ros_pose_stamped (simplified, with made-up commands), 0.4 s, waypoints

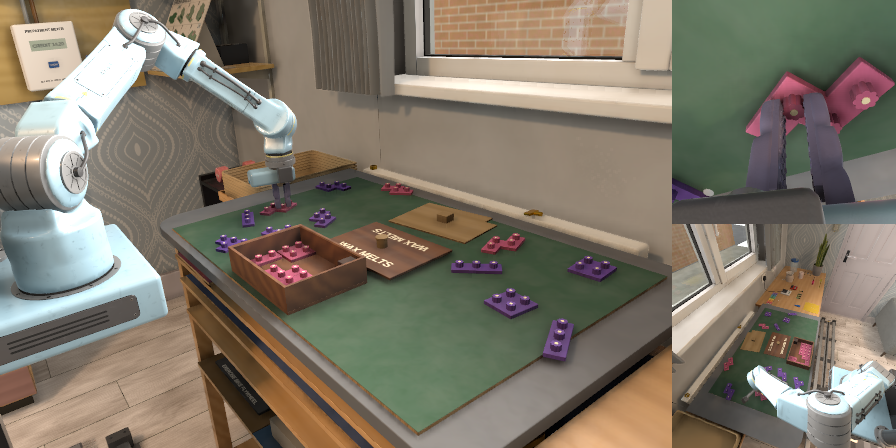R 556 164 27, 0 0 -100, -97 25 0, 12. Base. Camera 17 -918 431, 49 79 -37, 83 -55 -8
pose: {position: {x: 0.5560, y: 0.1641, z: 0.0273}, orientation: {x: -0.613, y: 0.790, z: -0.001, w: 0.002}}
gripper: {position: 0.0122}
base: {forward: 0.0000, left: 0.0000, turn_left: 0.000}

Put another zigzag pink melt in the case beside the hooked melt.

pose: {position: {x: 0.5426, y: 0.1375, z: 0.0543}, orientation: {x: -0.594, y: 0.804, z: 0.001, w: 0.002}}
gripper: {position: 0.0092}
base: {forward: 0.0000, left: -0.0002, turn_left: 0.000}
